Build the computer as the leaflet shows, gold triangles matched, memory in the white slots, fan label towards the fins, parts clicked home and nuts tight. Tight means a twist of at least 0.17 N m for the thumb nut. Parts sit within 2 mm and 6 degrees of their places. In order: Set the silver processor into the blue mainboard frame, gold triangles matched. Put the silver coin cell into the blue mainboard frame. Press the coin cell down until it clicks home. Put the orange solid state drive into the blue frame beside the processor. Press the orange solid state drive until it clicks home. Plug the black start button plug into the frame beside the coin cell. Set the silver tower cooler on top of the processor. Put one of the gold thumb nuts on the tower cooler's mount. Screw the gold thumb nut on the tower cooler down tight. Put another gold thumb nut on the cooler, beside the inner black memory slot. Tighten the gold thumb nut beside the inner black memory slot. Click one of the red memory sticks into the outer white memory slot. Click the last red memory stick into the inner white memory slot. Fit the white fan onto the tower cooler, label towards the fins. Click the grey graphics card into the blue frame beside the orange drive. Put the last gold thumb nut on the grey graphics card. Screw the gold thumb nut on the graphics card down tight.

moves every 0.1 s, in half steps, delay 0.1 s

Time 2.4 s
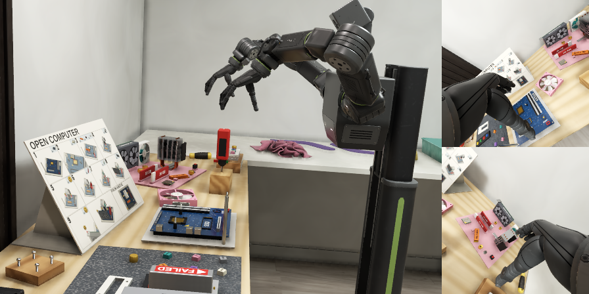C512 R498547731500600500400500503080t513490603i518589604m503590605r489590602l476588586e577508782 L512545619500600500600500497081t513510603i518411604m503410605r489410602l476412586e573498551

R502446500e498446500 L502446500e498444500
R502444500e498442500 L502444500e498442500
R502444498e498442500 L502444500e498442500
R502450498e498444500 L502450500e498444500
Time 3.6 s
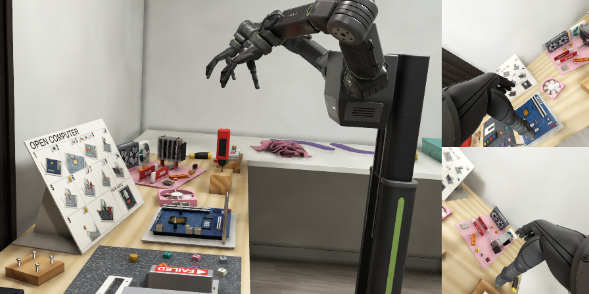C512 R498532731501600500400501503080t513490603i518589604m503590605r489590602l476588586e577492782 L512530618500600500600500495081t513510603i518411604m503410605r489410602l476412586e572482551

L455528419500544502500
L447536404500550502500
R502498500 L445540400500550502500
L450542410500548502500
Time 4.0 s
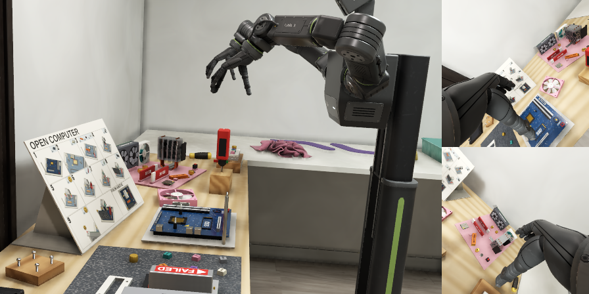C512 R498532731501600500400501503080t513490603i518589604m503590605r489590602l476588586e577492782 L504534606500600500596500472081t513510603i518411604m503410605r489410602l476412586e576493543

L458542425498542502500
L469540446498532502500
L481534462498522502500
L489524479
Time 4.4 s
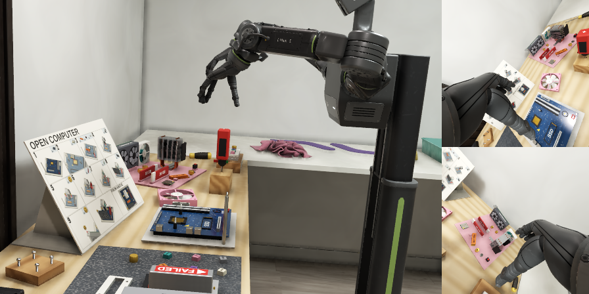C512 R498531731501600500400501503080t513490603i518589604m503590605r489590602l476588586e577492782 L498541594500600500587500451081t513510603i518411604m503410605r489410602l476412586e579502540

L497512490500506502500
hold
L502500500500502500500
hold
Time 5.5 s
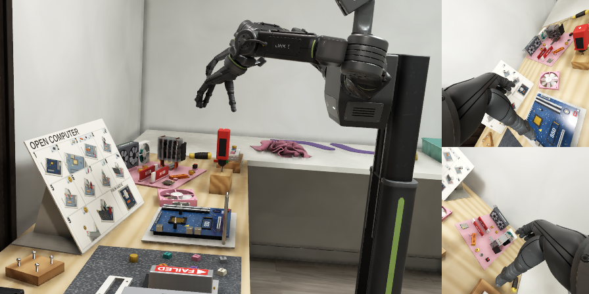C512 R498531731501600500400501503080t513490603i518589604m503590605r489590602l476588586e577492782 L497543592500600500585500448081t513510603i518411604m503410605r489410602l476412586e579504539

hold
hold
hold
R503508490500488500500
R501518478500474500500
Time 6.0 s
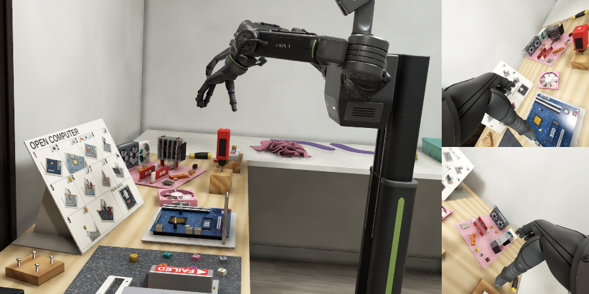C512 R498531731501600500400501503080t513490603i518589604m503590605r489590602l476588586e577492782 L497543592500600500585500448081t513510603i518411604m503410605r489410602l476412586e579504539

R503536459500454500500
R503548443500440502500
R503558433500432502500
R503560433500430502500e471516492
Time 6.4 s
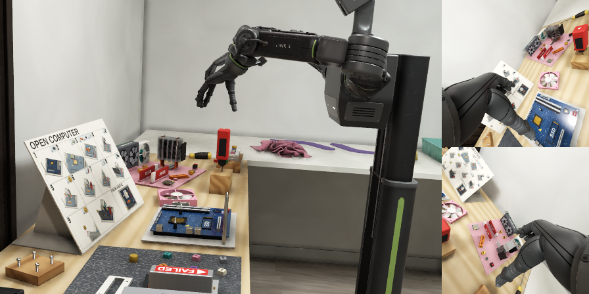C512 R498537724500600501402501479080t513490603i518589604m503590605r489590602l476588586e576494782 L497543592500600500585500448081t513510603i518411604m503410605r489410602l476412586e579504539

R504554441498436500500
R504542453498446500500
R502526469498464500500
hold
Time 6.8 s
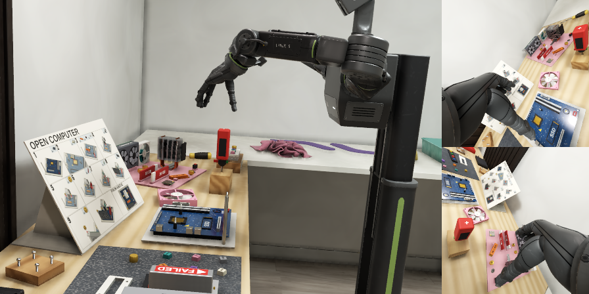C512 R498545715500600501415501448080t513490603i518589604m503590605r489590602l476588586e571497781 L497543592500600500585500448081t513510603i518411604m503410605r489410602l476412586e579504539

hold
hold
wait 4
R506498501
hold
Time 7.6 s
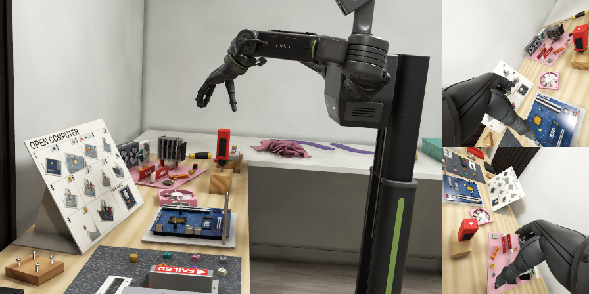C512 R498546714500600500418500443080t513490603i518589604m503590605r489590602l476588586e570497780 L497543592500600500585500448081t513510603i518411604m503410605r489410602l476412586e579504539

hold
hold
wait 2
Ri499500500m500494500r500499500
Ri497500500m500472495r500483501l501493503
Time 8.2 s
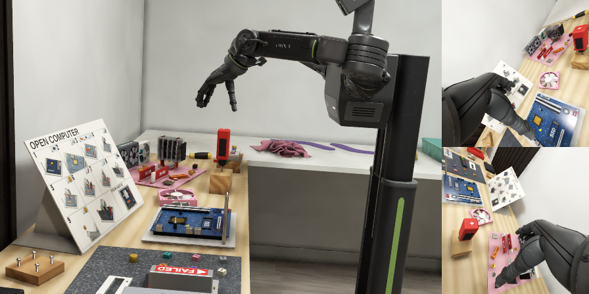C512 R498546714500600500418500443080t513490603i518589604m503590605r489590602l476588586e570498780 L497543592500600500585500448081t513510603i518411604m503410605r489410602l476412586e579504539

Ri496500500m501453477r501456489l503469505
Ri496500500m502456463r502447464l506449489
Rm502475466r502463455l505453465
Rr501487466l504476460
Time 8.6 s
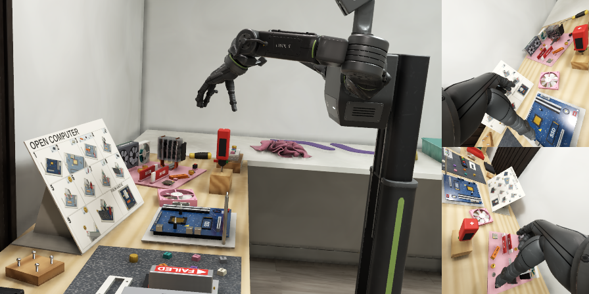C512 R498546714500600500418500443064t513490603i514589604m504544585r490547591l478557590e570498780 L497543592500600500585500448081t513510603i518411604m503410605r489410602l476412586e579504539

Rm500498493r501499485l501496474
Rm500499495r500500496l500501493
Rr500500498l500500498 B501500500
B507504499
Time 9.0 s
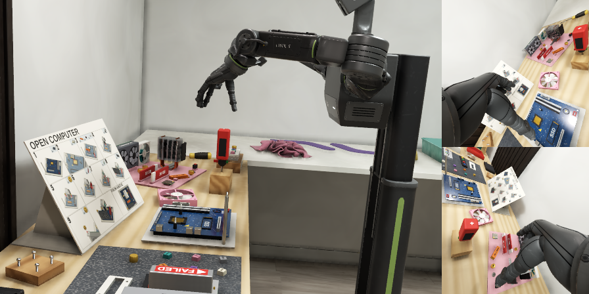C512 R498546714500600500418500443060t513489603i513588604m505536565r492534557l482533552e570498780 L497543592500600500585500448081t513510603i518411604m503410605r489410602l476412586e579504539

Rr500500499 B519511498
Rl500500499 B533519497
B542525496
B547527496
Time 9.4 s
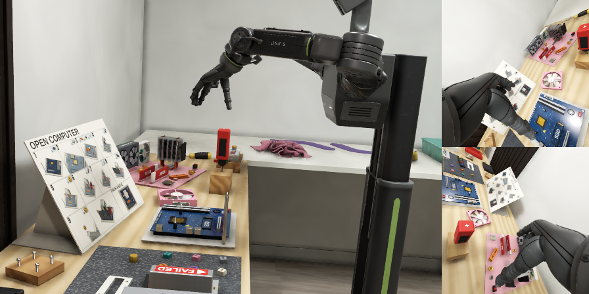C512 R493546712499600500417499444060t513489603i513588604m505536562r492534556l482533551e563498777 L491542590499600500585501447081t513510603i518411604m503410605r489410602l476412586e571503536

B546526496
B539523496
B528517497
B514508499
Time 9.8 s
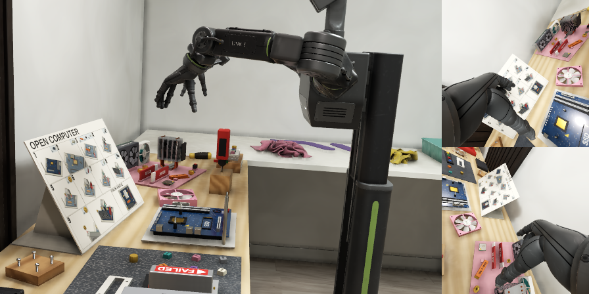C512 R472547702501600500417501444060t513489603i513588604m505536562r492534556l482533550e546498767 L468544580500600500584500446081t513510603i518411604m503410605r489410602l476412586e551504526

hold
hold
hold
R496502499
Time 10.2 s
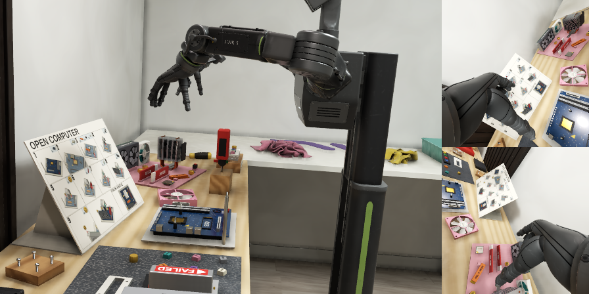C512 R470546701500600500417500445060t513489603i513588604m505536562r492534556l482533550e544498766 L467543579500600500584500446081t513510603i518411604m503410605r489410602l476412586e548504524

hold
hold
hold
hold
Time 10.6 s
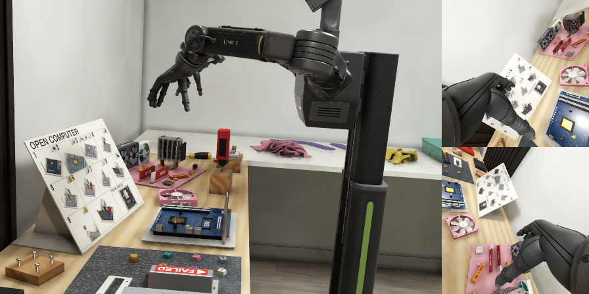C512 R469547700500600500417500445060t513489603i513588604m505536562r492534556l482533550e543498765 L466544579500600500584500446081t513510603i518411604m503410605r489410602l476412586e547504524

hold
hold
hold
hold
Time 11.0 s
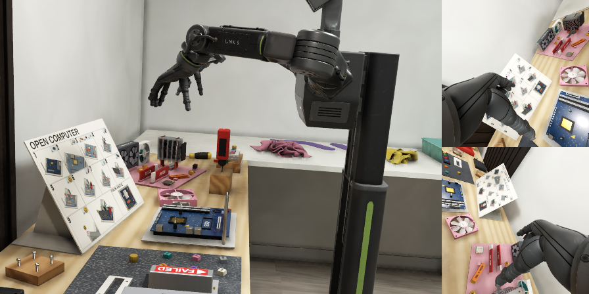C512 R470546701500600500417500445060t513489603i513588604m505536562r492534556l482533550e543498766 L466543579500600500584500446081t513510603i518411604m503410605r489410602l476412586e547504524

hold
R495520491500486500500t500504501i500496501
R485546478500472500500t500508501i500491498
R470586462500456500500t500511497i500488492
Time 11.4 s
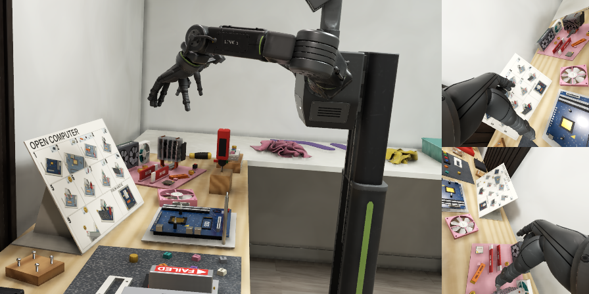C512 R469547700500600500417500444058t513490603i513586605m505536562r492534556l482533550e542498765 L466543579500600500584500446081t513510603i518411604m503410605r489410602l476412586e547504524

R460618451500448500500t500513491i500490490
R457642446500446500500t500512487i500492488e414558452
R460654447498448502500t500510495i500497500r500500499
R465658453498452502500t501517498i502484496m500500498r500500498l501501498
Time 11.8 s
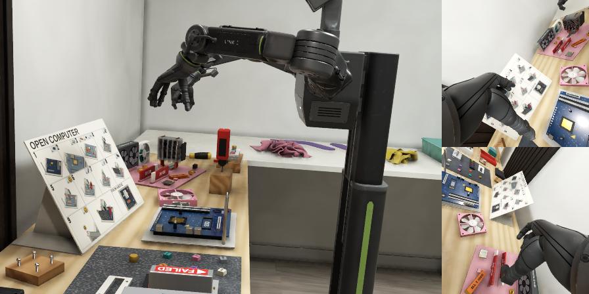C512 R464563694501600501434501425035t513506597i513572596m505536562r492534556l482533550e532504761 L466543579500600500584500446081t513510603i518411604m503410605r489410602l476412586e547504524

R469662458498458502500t500500497i500499497m500501500r500500499l501500500
R475666465498462502500t500505499i501493497m500500499l500500499e443608444
R480666473500468502500t499494497i499507498m500500501r500500501l500500501e453612440
R487654480500476502500t499496498e465606445
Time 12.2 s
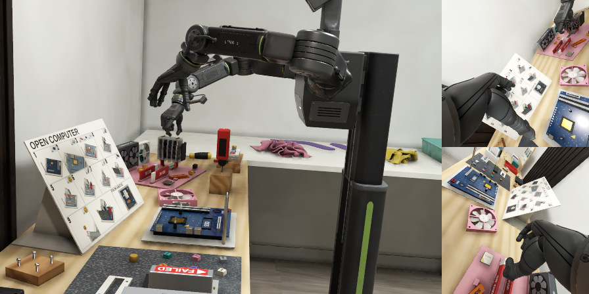C512 R458588687501600500455500411024t513514593i514564592m505537562r492534555l482533549e521518752 L466543579500600500584500446081t513510603i518411604m503410605r489410602l476412586e547504524

R494636485500484502500e476594451
R499608492500490502500e486576462
R501582496t500499499i500501500e494558471
R502550500e495536481
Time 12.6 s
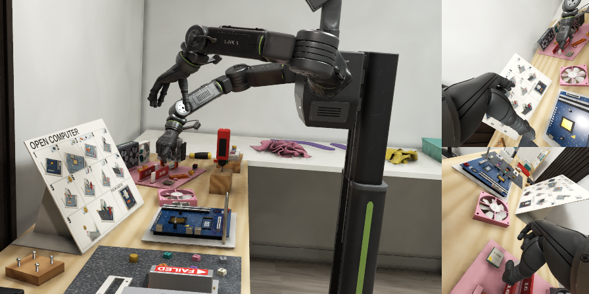C512 R456610684501600500465500406030t513510591i513568592m505536562r492534555l482533550e516533744 L466543579500600500584500446081t513510603i518411604m503410605r489410602l476412586e548504524

hold
hold
hold
hold
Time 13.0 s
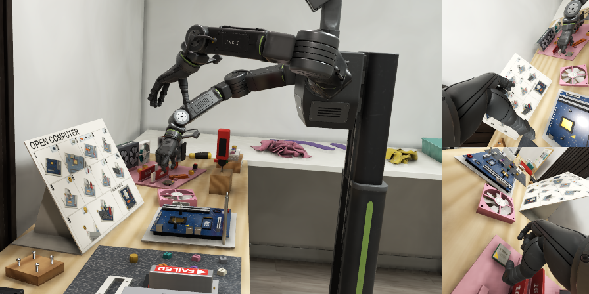C512 R456616684500600500466500406030t513510591i513569592m505536562r492534555l482533550e516538742 L466543579500600500584500446081t513510603i518411604m503410605r489410602l476412586e548504524

hold
R500510500
R500522500
R500538498
R500546500
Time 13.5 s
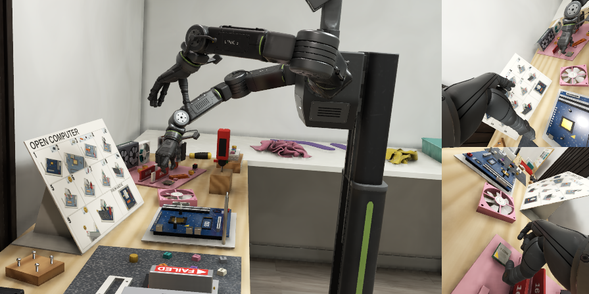C512 R456618683500600500466500406030t513510591i513569592m505536562r492534555l482533550e516539742 L466543579500600500584500446081t513510603i518411604m503410605r489410602l476412586e547504524

R502546500
R502538500
R502528502
R502518502
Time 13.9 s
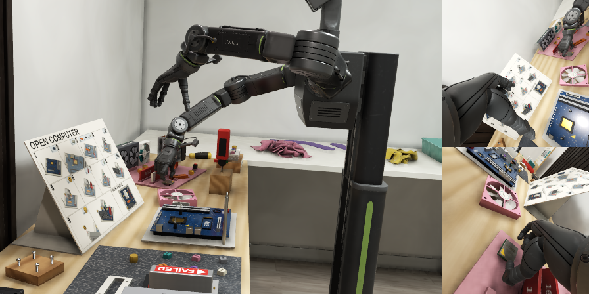C512 R455625683500600500466500406030t513510591i513569592m505536562r492534555l482533550e516544739 L466543579500600500584500446081t513510603i518411604m503410605r489410602l476412586e547504524

hold
R502504500498500500500
hold
hold
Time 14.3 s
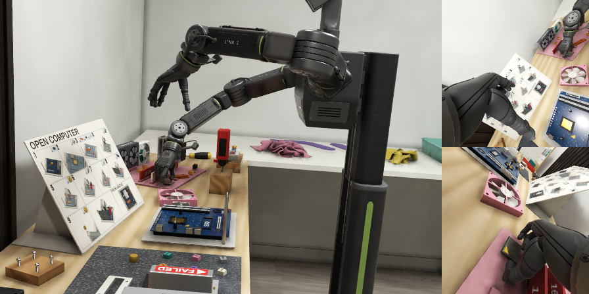C512 R455627683500600500466500406030t513510591i513569592m505536562r492534555l482533550e516546738 L466543579500600500584500446081t513510603i518411604m503410605r489410602l476412586e547504524

hold
hold
Rt500505500i500495500
hold
Rt501505500i501495500
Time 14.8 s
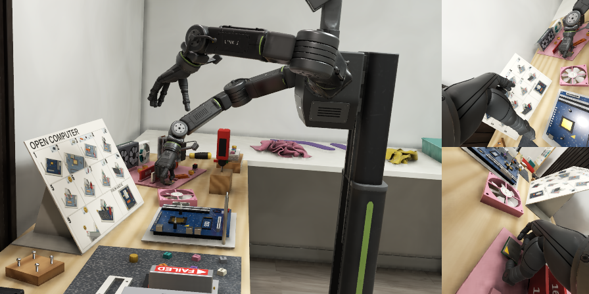C512 R455628683500600499466499406027t513512591i513567592m505536562r492534555l482533550e516546738 L466543579500600500584500446081t513510603i518411604m503410605r489410602l476412586e547504524

Rt501504500i501495500
Ri501495500
Ri500495500
Ri500497500
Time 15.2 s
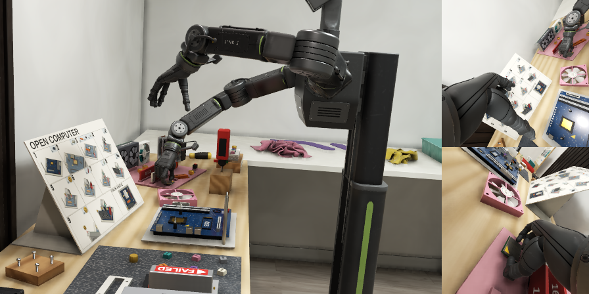C512 R455627683500600499466499406020t514516591i514561592m505536562r492534555l482533550e516546738 L466543579500600500584500446081t513510603i518411604m503410605r489410602l476412586e547504524

Rt500502499i501496498r500500499l500500499
Rt500507498i501492497m500500497r500500497l500500498
Rt501511497i502488495
Rl501500498
Rt501513496i503486495m500500497r500500498l501501498
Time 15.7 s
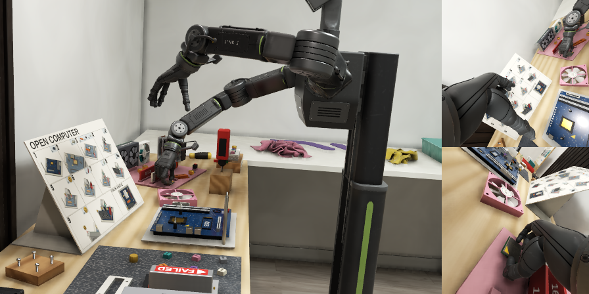C512 R455627683500600499466500406020t514516591i514560592m505536560r492534553l482533548e516546738 L466543579500600500584500446081t513510603i518411604m503410605r489410602l476412586e547504524

Ri502486495r500500498
Rm500500497r500500498l500500498
hold
Rm500500497r500500498l500500498
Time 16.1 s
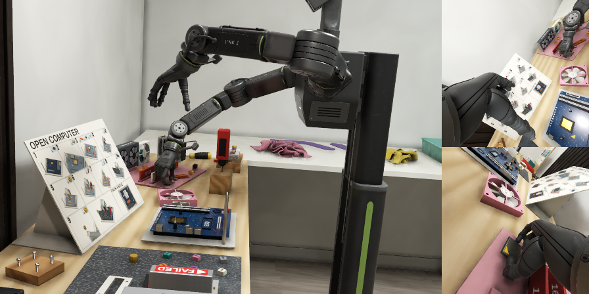C512 R455627683500600500466500406020t514516591i514560592m505537557r492534551l482534546e516546738 L466543579500600500584500446081t513510603i518411604m503410605r489410602l476412586e547504524

hold
R502496502
R502492502m500501498r500501498l500501498
R502486502
R502480500
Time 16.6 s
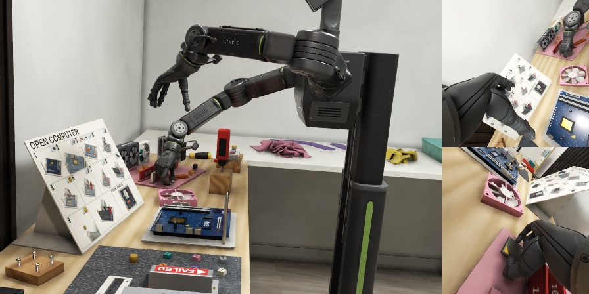C512 R455627683500600500466500406020t514516591i514560592m505537554r492534549l482534544e516546738 L466543579500600500584500446081t513510603i518411604m503410605r489410602l476412586e547504524

R502476500
R502472500t500513495r500501499
R502462500e495472509
R502448498500502500500e494458513
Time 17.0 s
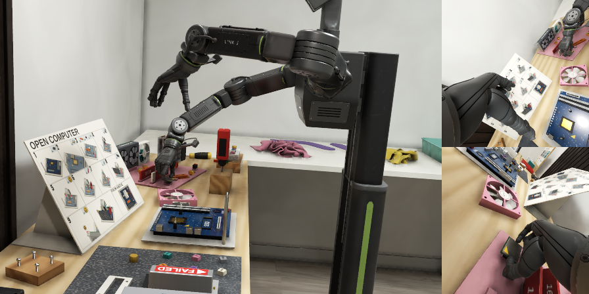C512 R455624683500600500466500406021t514516591i514560592m505538553r492535547l482535543e516544740 L466543579500600500584500446081t513510603i518411604m503410605r489410602l476412586e547504524

R502428486500512500500
R503408465500526500500
R504402443500542500500
R505410424500552500500e460382464
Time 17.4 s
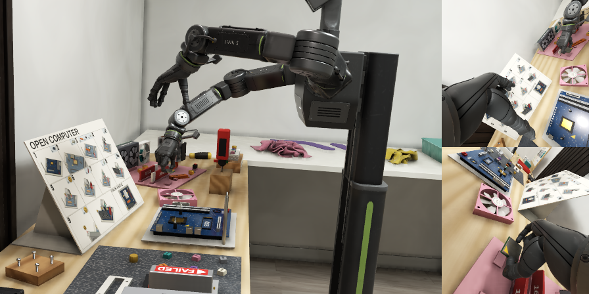C512 R455615681500600500461500408020t514516591i514560592m505538553r492536547l482535543e515535742 L466543579500600500584500446081t513510603i518411604m503410605r489410602l476412586e547504524

R507426412500556498500e460402447
R508444404498560498500e468446448
R506458404498560498500e472482448
R503470415498556500500e477506453
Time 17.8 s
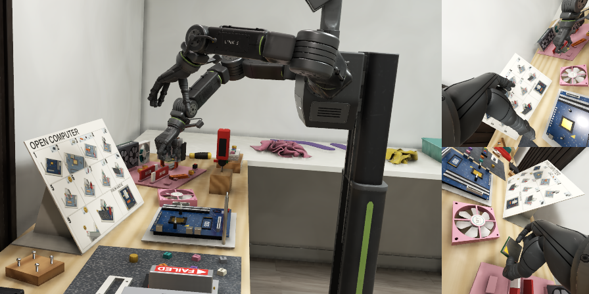C512 R456602669501600501437501422020t514516591i514560592m505538553r492536547l482535543e510519736 L466543579500600500584500446081t513510603i518411604m503410605r489410602l476412586e547504524

R500478435498548502500e482514458 Le496502501
R500486460498532502500e488512472
hold
hold
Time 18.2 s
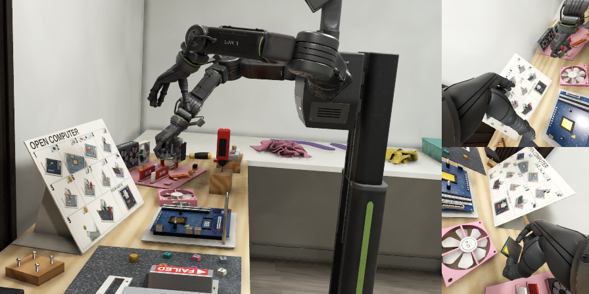C512 R456598657501600501419501442020t514516591i514560592m505538553r492536547l482535543e507520730 L466543579500600500584500446081t513510603i518411604m503410605r489410602l476412586e547504524

R502500502498502502500
hold
hold
R502498502
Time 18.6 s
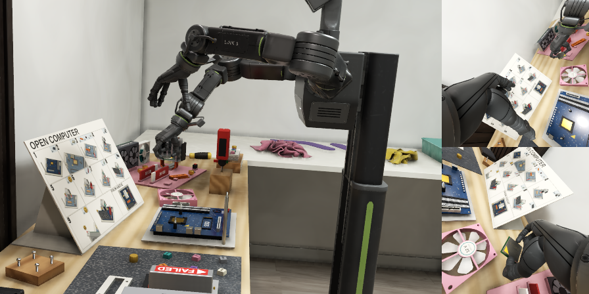C512 R456598656500600500417500444020t514516591i514560592m505538553r492536547l482535543e506521729 L466543579500600500584500446081t513510603i518411604m503410605r489410602l476412586e547504524

B499502500
B496509500
B491521500
B484534500
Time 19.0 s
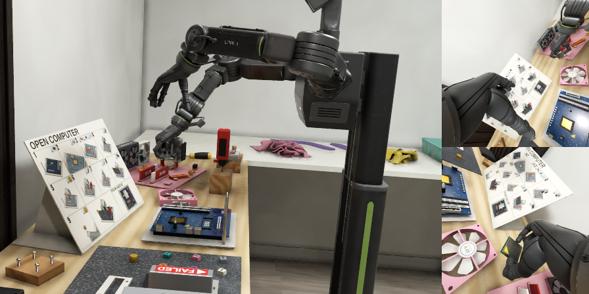C512 R456598655500600500417499444020t514516591i514560592m505538553r492536547l482535543e507521728 L466543578500600500584500446081t513510603i518411604m503410605r489410602l476412586e548504523

B479546500
Rt499513495i503486493r499501500 B476553500
B475557500
B475556500
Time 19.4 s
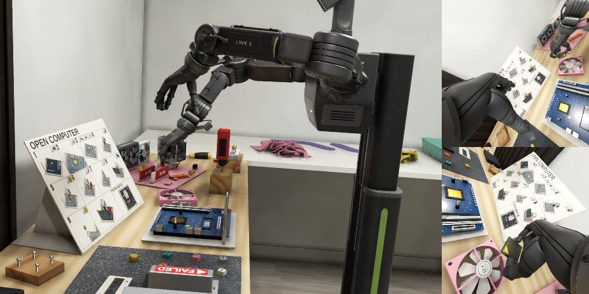C512 R463598637499600500417499444020t514516591i514560592m505538553r492536547l482535543e514521711 L474543560500600500584500446081t513510603i518411604m503410605r489410602l476412586e555505505

B476551500
B480543500
B485532500
B491520500
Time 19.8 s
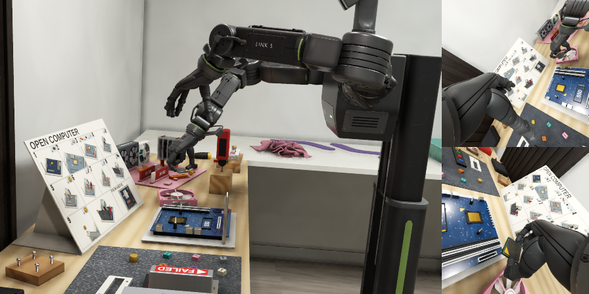C512 R472598615499600500417500444020t512516591i515560592m505538553r491536547l482535543e523521689 L483543537500600501584500446081t513510603i518411604m503410605r489410602l476412586e564504483

hold
hold
hold
hold
